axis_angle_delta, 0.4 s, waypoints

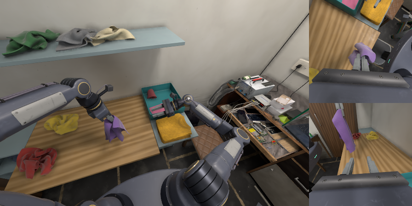R 476 -142 1004, 10 95 -31, 99 -10 0, 40. L 419 93 1112, 6 -25 -97, -92 -38 5, 2. Base. Camera 49 -23 1572, 65 -19 -73, -28 -96 0

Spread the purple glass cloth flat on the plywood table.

right rotation: -0.02 -1.00 -0.04 0.1
left position: 0.6 0.2 1.8; rotation: -0.01 -0.03 1.00 14.8; gripper: 0.0
